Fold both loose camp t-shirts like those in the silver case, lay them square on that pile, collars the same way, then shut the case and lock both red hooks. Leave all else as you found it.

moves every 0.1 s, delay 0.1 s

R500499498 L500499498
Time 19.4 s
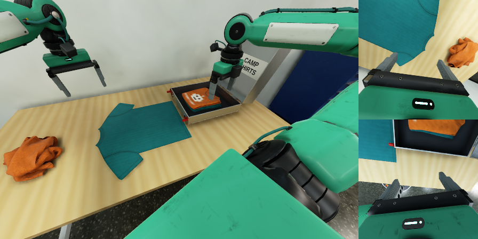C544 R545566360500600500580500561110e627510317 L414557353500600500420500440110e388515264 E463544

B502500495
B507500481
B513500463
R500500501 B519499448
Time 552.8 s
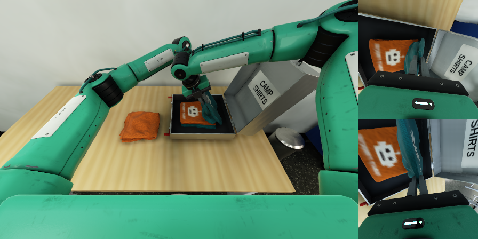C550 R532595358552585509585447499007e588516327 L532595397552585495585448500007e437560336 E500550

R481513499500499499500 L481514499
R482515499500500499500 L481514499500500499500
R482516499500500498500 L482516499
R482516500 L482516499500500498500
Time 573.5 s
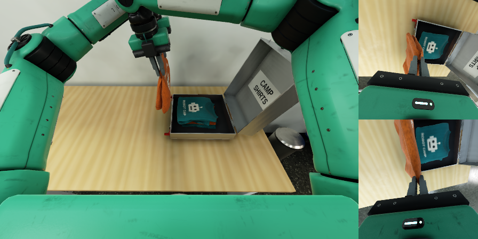C550 R487555355518598509598481501007e567506325 L487555393518598495598482501007e416531331 E500550

R541500502500500497500e531501497 L541500502501500497500
R541500502500500497500e530497494 L542500502500500497500
R542500501500500496500e529489489 L542500502500500496500
R542500501500500496500e528491488 L541500501501500496500
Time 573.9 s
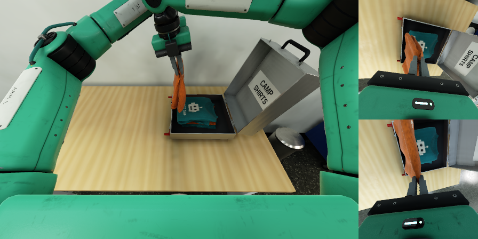C550 R504555356522597509597478501007e581504323 L504555394523597495597477501007e429531333 E500550

R541499501500500496500e529497490 L541500500501500496500
R541500500500500496500e529502492 L541500500501500496500
R540501500500501496500e528503492 L540501500501500496500
R539503499500501496500e525500490 L539502500500500496500
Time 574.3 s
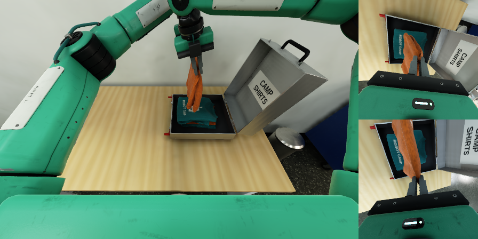C550 R522556357527596510596472502007e594502318 L521556395528596495596472501007e444531334 E500550

R538503499500500495500e520492486 L538503499500499495500
R538506499500500494500e518493486 L537506498501499494500
R536510498500500493500e518501491 L536510498501500494500
R535514498500500493500e518507495 L535515499500500493500
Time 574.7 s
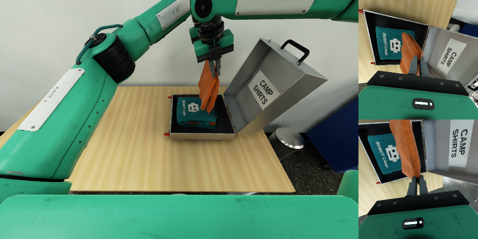C550 R539558358534594509594466501007e604499312 L538558396535594495594465501007e457532333 E500550

R534516499500500493500e517508496 L534516499500500493500
R530515499500500494500e514508497 L529515499501500493500
R524512498500500494500e511507498 L523512498501500494500
R517509497500500495500e507506499 L516509498501500496500
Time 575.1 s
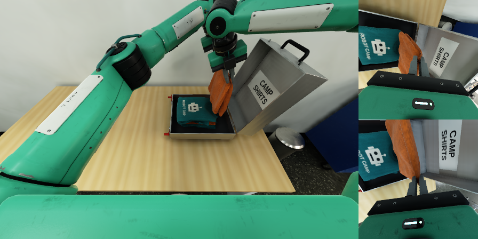C550 R553565358542590510591458501007e611502309 L553565396543590495590457501007e467536331 E500550

R511506498e504504500 L511506497500500497500
R506503499500500498500 L505503498
hold
R498499498 L499499498501500499500
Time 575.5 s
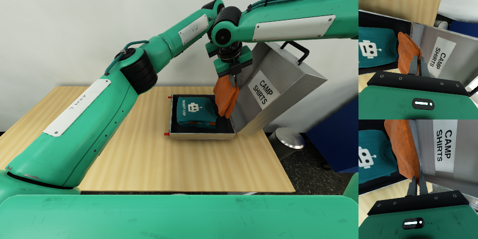C550 R559568358546588510588453501007e614503308 L559568396547588495588453501007e471539330 E500550

hold
hold
hold
hold
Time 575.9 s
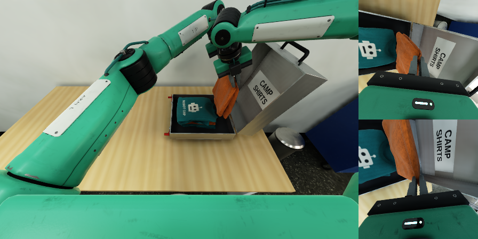C550 R559568357547588510588453501007e614503308 L559568396547588496588453501007e471539331 E500550

R498499499 L497499498
R497498499 L495498498
hold
hold
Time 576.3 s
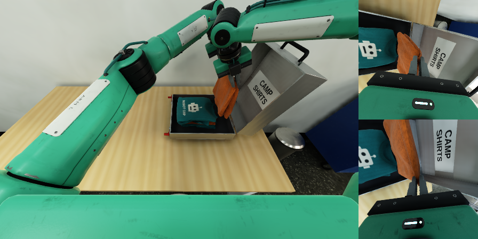C550 R559568357547588510588453501007e614503309 L558568396547588496588453500007e470539331 E500550

hold
hold
hold
L498499498
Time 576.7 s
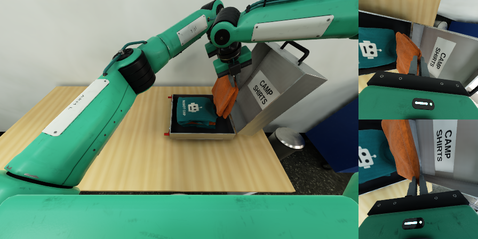C550 R559568357547588510588453501007e614503309 L558568396547588496588453500007e469539331 E500550

hold
hold
hold
hold
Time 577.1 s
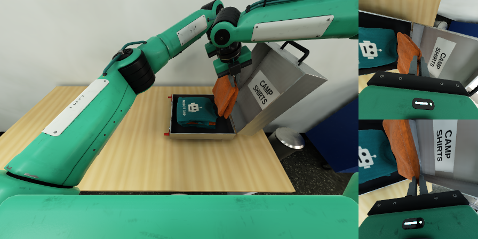C550 R559568357547588510588453501007e614503309 L558568396547588496588453500007e469539331 E500550

hold
hold
hold
hold
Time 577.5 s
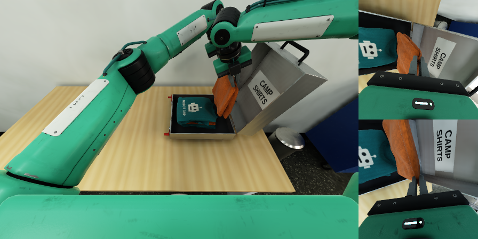C550 R559568357547588510588453501007e614503309 L558568396547588496588453501007e469539331 E500550

hold
hold
hold
hold
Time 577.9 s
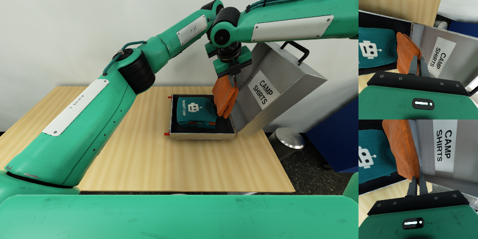C550 R559568357547588510588453501007e614503309 L558568396547588496588453501007e469539331 E500550

hold
hold
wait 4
R499500498
R498503498500501500500 L498502498
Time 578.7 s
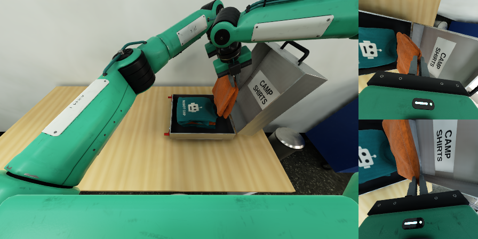C550 R559568357547588510588453501007e614503309 L558568396547588496588453501007e469539331 E500550

R498506498 L498507497
R497510498 L497511497
R496513498500500499500 L496514497499500499500
R493515497500501498500 L494516497
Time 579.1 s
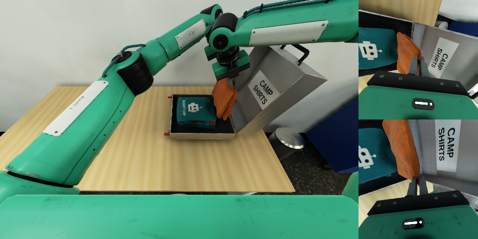C550 R558572357547588509588453501007e614504310 L558572395547588496588453501007e467541332 E500550

R490515497 L491515497500500499500
R486512498 L487512498500500498500
R482509499500500499500 L482509498
R478507499 L478507498
